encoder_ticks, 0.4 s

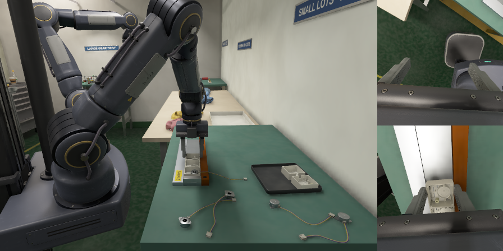R joints -9 42 21 108 -43 50 -5, 410 -43 918, 0 1 -100, 90 -43 0, 51. L joints 6 -14 1 101 -20 91 -6, 289 339 1184, 0 0 -100, 0 -100 0, 110. Torso joints 538. Base. Camera 105 -736 1259, 37 88 -29, 92 -39 -2
1944,2525,2287,3272,1563,2622,1987,51,2117,1887,2058,3195,1824,3088,1980,110,538,0,0,2048

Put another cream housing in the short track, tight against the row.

1943,2514,2294,3269,1573,2636,1982,65,2117,1887,2058,3196,1824,3088,1980,110,538,0,0,2048
